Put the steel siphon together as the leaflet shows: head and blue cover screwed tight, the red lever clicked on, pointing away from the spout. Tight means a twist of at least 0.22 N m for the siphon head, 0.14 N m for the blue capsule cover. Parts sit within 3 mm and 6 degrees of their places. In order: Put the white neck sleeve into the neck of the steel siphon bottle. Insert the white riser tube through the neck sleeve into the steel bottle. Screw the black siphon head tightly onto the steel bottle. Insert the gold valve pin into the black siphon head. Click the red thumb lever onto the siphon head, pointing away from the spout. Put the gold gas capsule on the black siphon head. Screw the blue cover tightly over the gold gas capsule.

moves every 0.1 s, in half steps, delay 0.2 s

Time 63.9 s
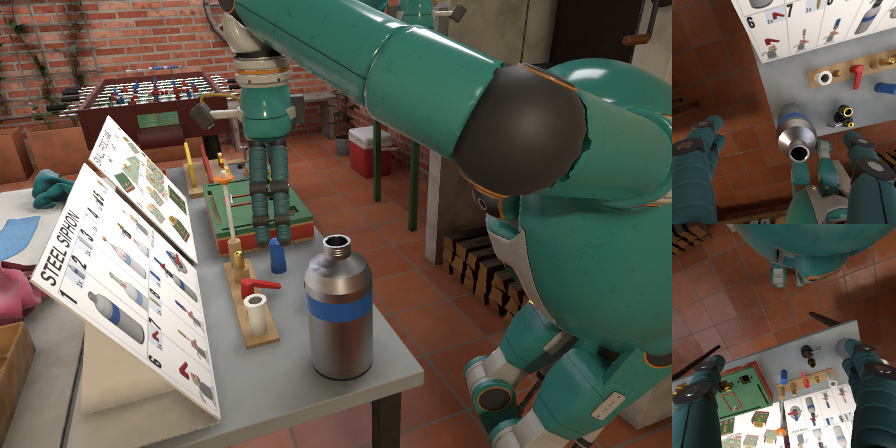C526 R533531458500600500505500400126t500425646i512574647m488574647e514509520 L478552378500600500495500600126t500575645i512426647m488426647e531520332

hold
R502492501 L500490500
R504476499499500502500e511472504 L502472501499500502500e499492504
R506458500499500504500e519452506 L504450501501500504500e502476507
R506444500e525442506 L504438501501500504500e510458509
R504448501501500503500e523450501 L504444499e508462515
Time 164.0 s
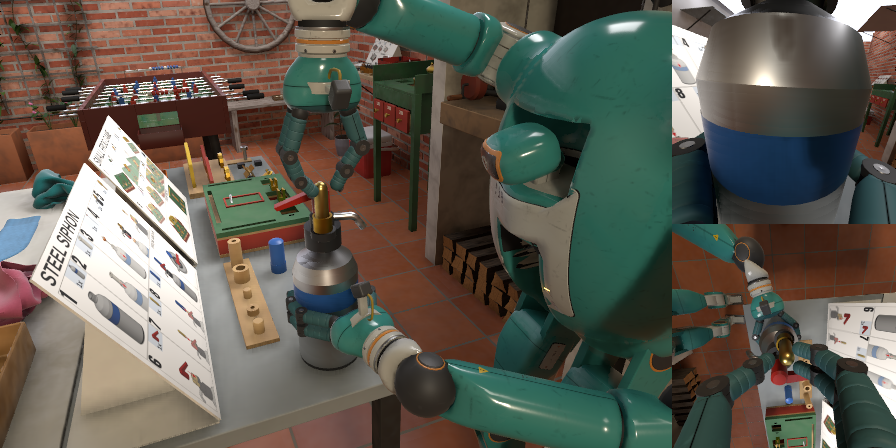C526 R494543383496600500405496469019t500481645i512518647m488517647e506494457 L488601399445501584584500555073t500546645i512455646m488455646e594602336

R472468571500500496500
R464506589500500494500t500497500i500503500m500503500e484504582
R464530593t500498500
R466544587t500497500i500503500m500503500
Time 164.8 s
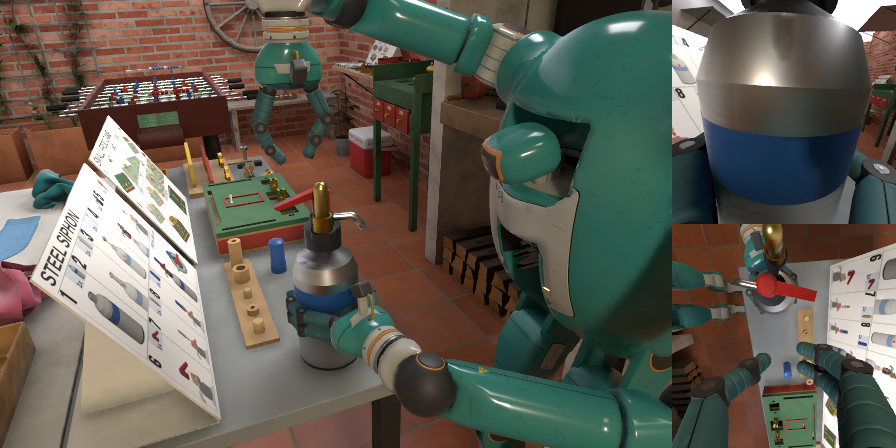C526 R481547415500600499405499469028t500477645i512522647m488522647e502498486 L488601399445501584584500555073t500545645i512455646m488455646e594602336

R472564575t500498500e506526566
R470564577t500497500i500503500m500502500e510524562
R470566577m500502500
R470566577t500497500i500503500m500503500
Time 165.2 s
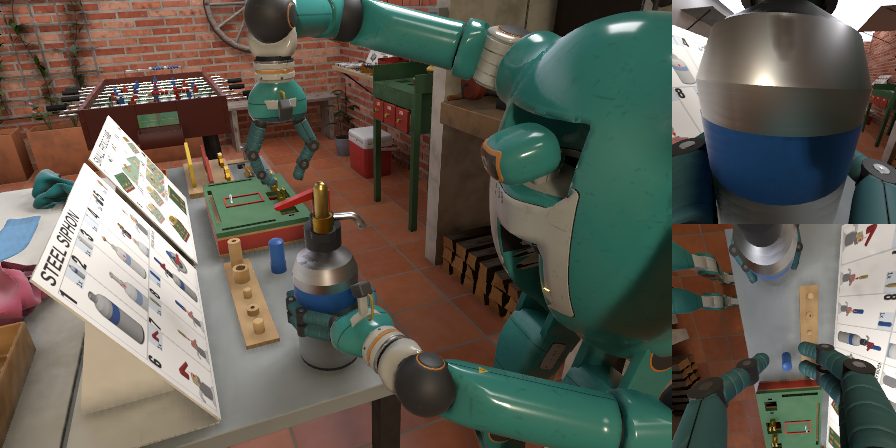C526 R474561432500600500405500469032t500474645i512524647m488524647e503505501 L488601399445501584584500555073t500545645i512455646m488455646e594602336

R472568577
R472570573t500498500i500503500m500503500
R474574567
R479578553t500499500
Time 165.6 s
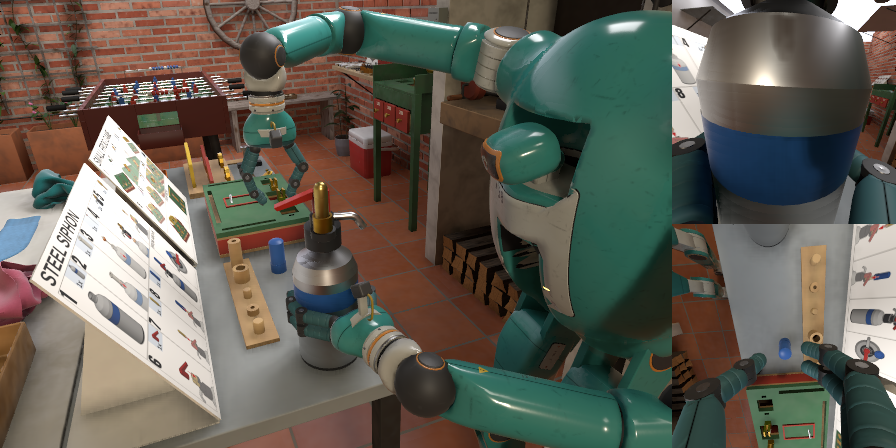C526 R468576448500600499405500469038t500472645i512527647m488527647e506512512 L488601399445501584584500555073t500545645i512455646m488455646e594602336

R487578536t500499500e502528514
R494566518
R498544508
R500524502
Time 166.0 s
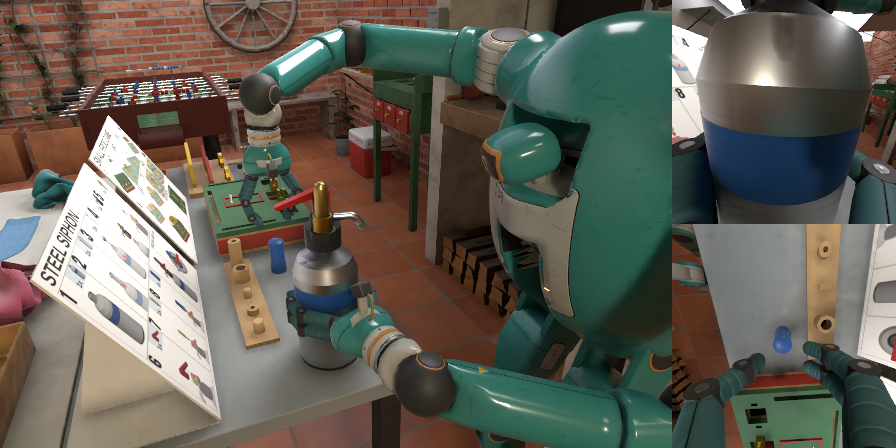C526 R464593456500600500405500469041t500471645i512529647m488529647e507518516 L488601399445501584584500555073t500545645i512455646m488455646e594602336

R500510500
hold
R500500500
hold
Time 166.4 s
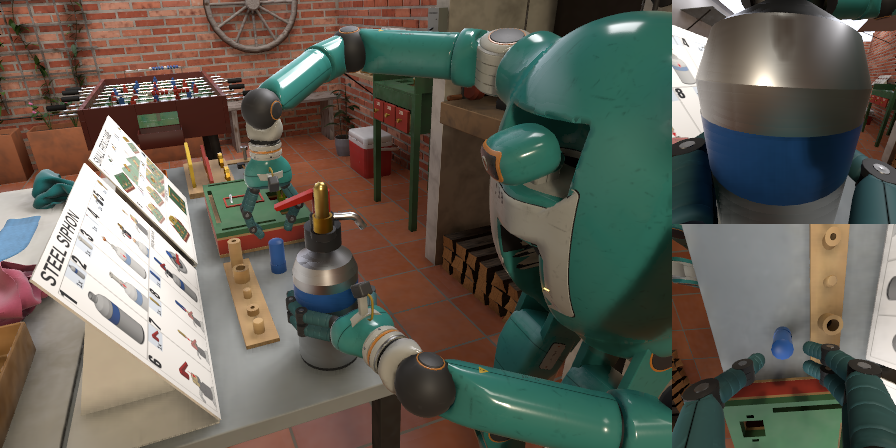C526 R464596457500600499405499469041t500470645i512529647m488529647e507520516 L488601399445501584584500555073t500545645i512455646m488455646e594602336

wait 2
R502510500t500501500i500499500m500499500
R504520500t500503500i500497500m500497500
R504532500t500504499i500496499m500496499
R504536500t500503500m500497500
R502532500502500500500t500503499i500496499m500497499
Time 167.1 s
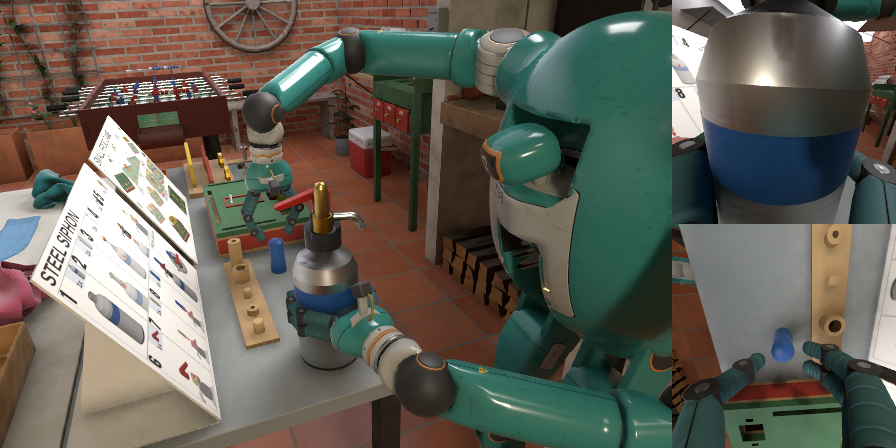C526 R464599457500600499405500469038t500472645i512527647m488527647e506522516 L488601399445501584584500555073t500545645i512455646m488455646e594602336

R500522500t500502500i500497500m500497500
R500512500t500509500i500490500m500495500
Ri500496500
Rt500504500i500495500m500496500
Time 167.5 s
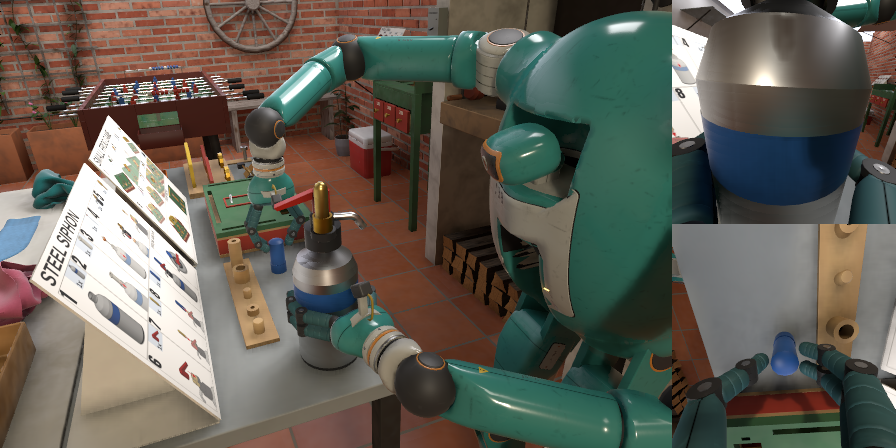C526 R465605457500600500405500469031t500475645i512523646m488523646e506525515 L488601399445501584584500555073t500545645i512455646m488455646e594602336

Ri500499500m500498500
Rt500505498i500494498m500494498
Rt500511496i500492497m500491497
Rt500513495i500491497m500490497
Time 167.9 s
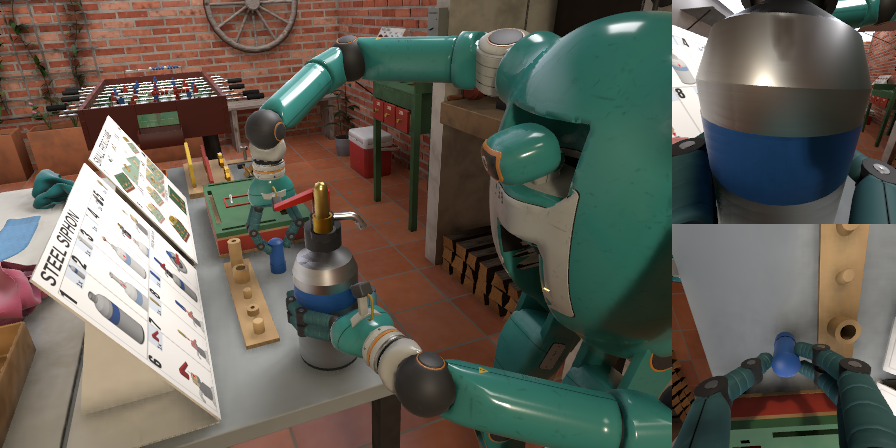C526 R465605457500600500405500469024t500479646i512519647m488522647e506525515 L488601399445501584584500555073t500545645i512455646m488455646e594602336

R500498500i500491497m500490497
R500484500
R500466498500496500500
R504442490500482500500
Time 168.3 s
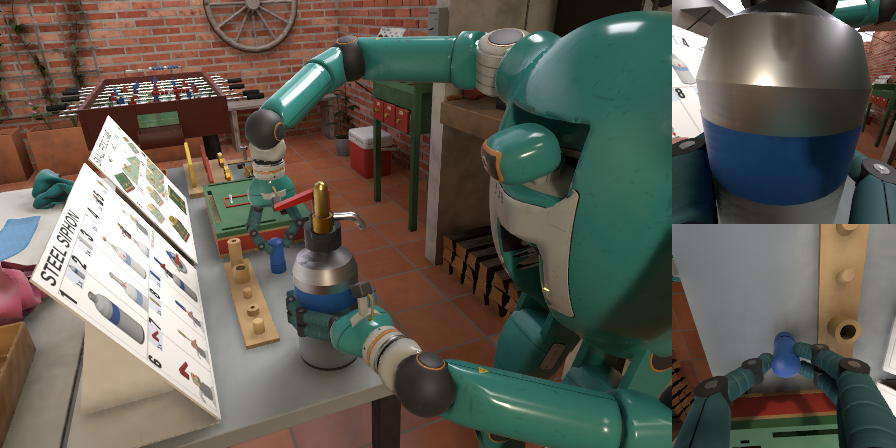C526 R465605457500600500405500469021t500481645i512518646m488521646e506524515 L488601399445501584584500555073t500545645i512455646m488455646e594602336

R509424476500464498500e500462494
R517416458500436498500e496460482
R521418445500414498500e491466474
R522422439500404498500e489470468
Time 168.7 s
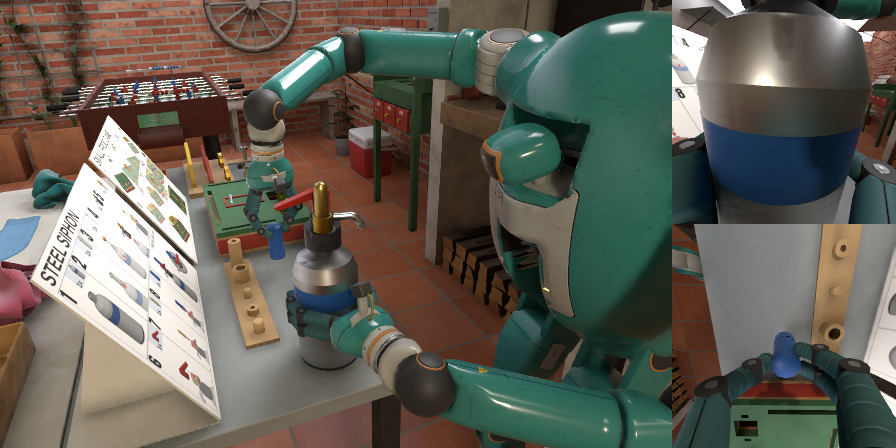C526 R466591453500600500413500451021t500481645i512518646m488521646e506517514 L488601399445501584584500555073t500545645i512455646m488455646e594602336

R522422437502402500500
R524420437502402500500
R524422437500402498500
R522422437500402498500
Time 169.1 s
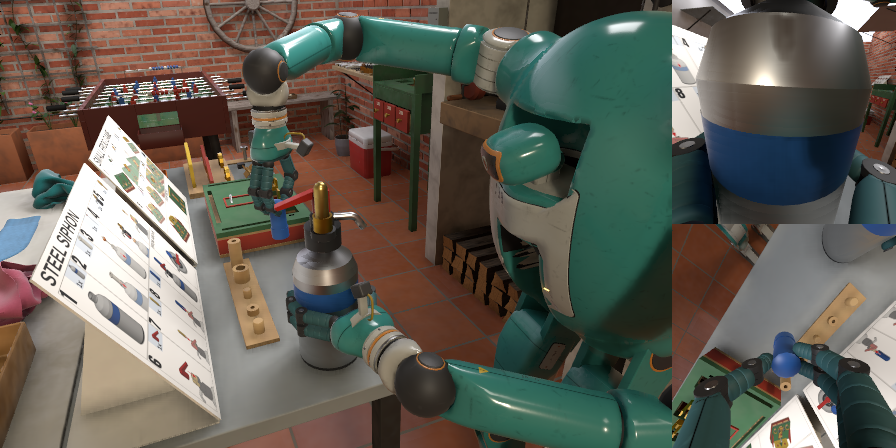C526 R471574440500600500467500405021t500481645i512518646m488521646e503511506 L488601399445501584584500555073t500545645i512455646m488455646e594602336

R522422437500402500500e493468448
R524422437500402500500e495466446
R524420439502402500500e494468442
R522424439502402500500e496474438
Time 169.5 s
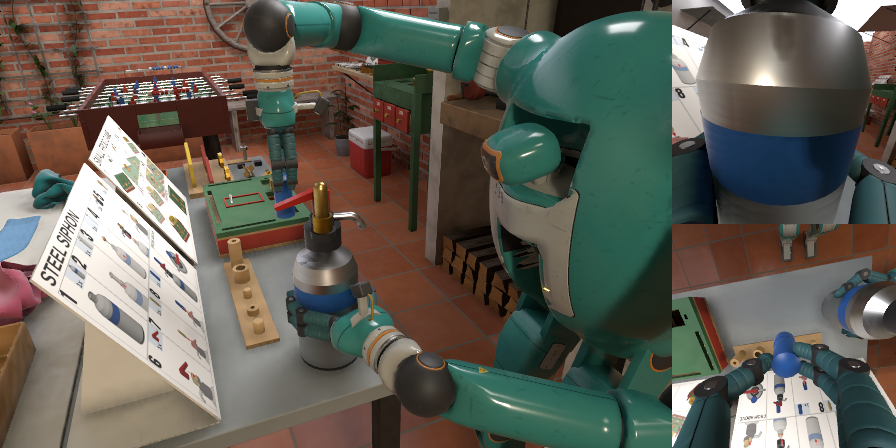C526 R476556427500600500540500408021t500481645i512518646m488521646e502504495 L488601399445501584584500555073t500545645i512455646m488455646e594602336

R522422437500402500500e500472436
R524420437500402500500e506464434
R524428437502402500500e512454434
R524430435502402500500e520446431
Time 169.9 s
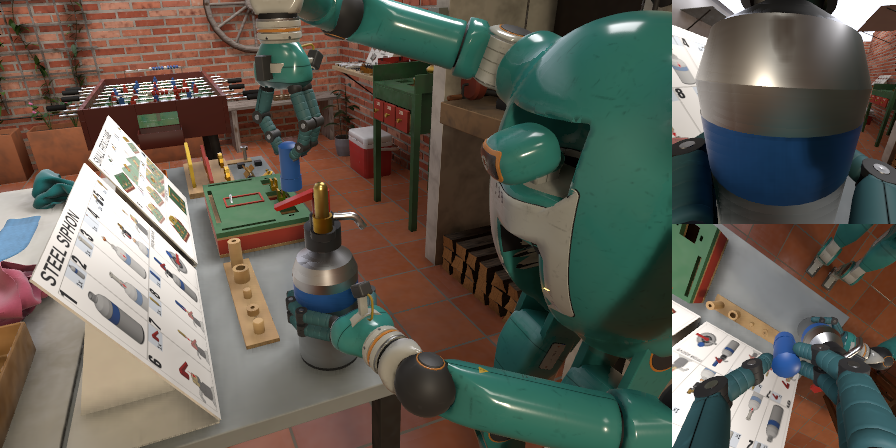C526 R482539413500600500591500459021t500481645i512518646m488521646e502498481 L488600399445501584584500555073t500545645i512455646m488455646e594602336

R526438431502402500500e524454427
R530452425500402500500e524468423
R530470421500404500500e528474423
R528492425500414500500e522488425
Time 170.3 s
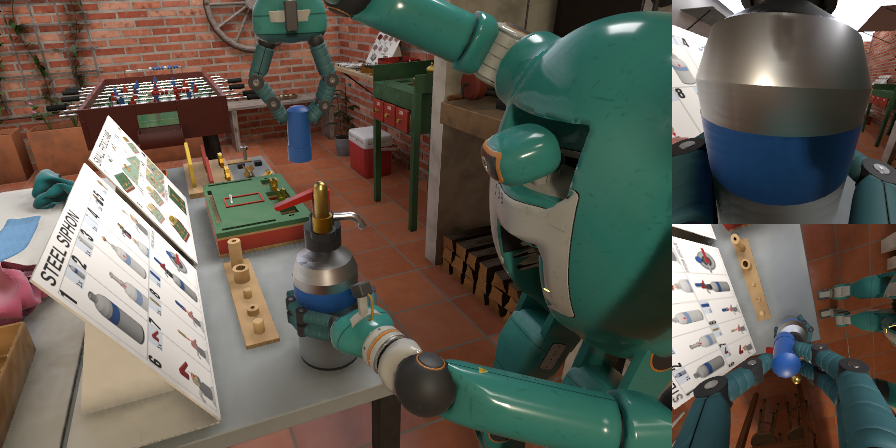C526 R487525399500600500595500532021t500481645i512518646m488521646e507488465 L488601399445501584584500555073t500545645i512455646m488455646e594602336

R526506435500430500500e516504440
R517520458500456500500e505512464
R508520484498482502500
R500516498498494500500
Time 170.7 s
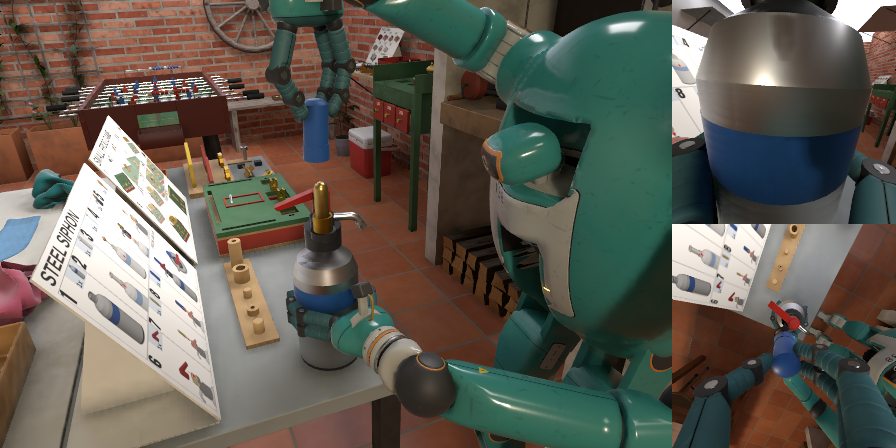C526 R494524383501600501561499579021t500481645i512518646m488521646e511487452 L489601399445501584584500555073t500545645i512455646m488455646e594602336

R500504500
R500502500500500500500
hold
hold
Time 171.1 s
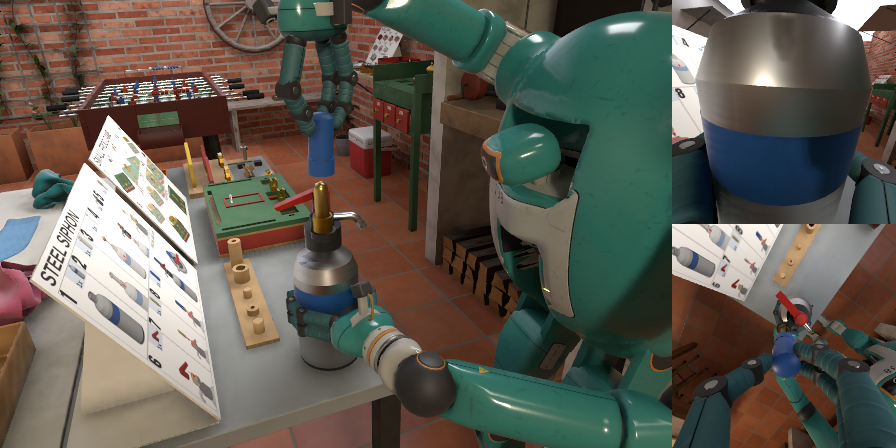C526 R494527382500600500557500582021t500481645i512518646m488521646e510489453 L489601399445501584584500555073t500545645i512455646m488455646e594602336

R496508502500498496500
R494516502500492494500
R494520500502478494500
R498520498502466498500
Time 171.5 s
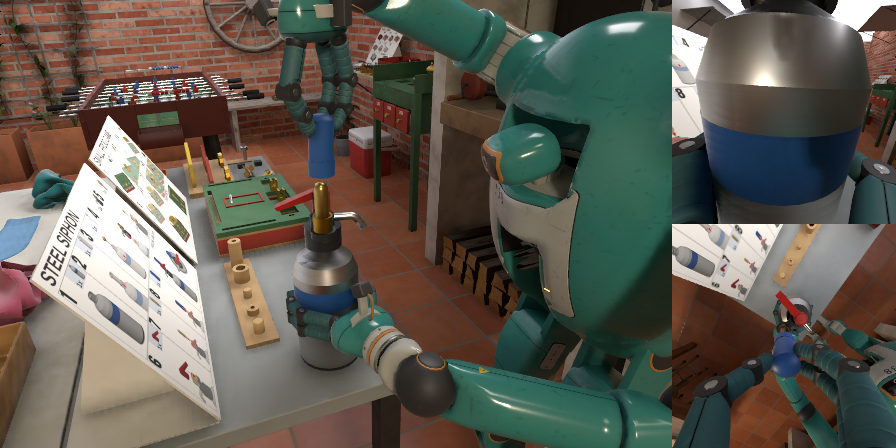C526 R493528383502600500556499583021t500481645i512518646m488521646e509490453 L489601399445501584584500555073t500545645i512455646m488455646e594602336

R502524500500468500500
R502530500500478500500
R500534500500490500500
R502538500500496500500
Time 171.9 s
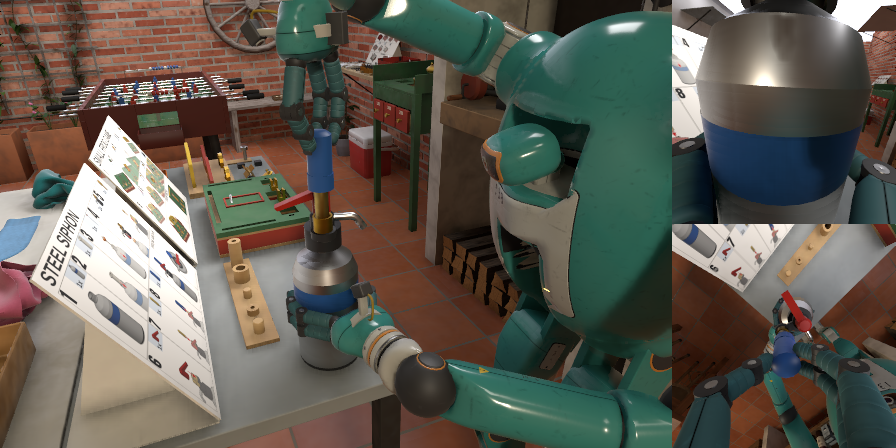C526 R493533383503600501538498593021t500481645i512518646m488521646e507494453 L488601399445501584584500555073t500545645i512455646m488455646e594602336

R500534500
R500530500498500502500e494508510
R500524500498500506500
R502518502498500506500
